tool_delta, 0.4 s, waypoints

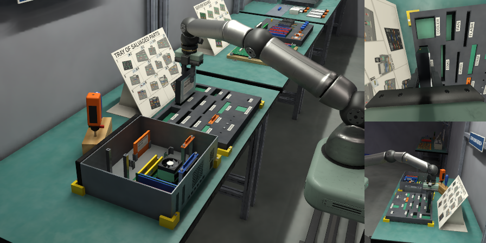R 47 674 1589, 0 100 0, 90 0 -44, 26. Base. Camera 800, 2 49 87, 100 -3 0

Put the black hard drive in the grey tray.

R500501503499500499474 B500501500
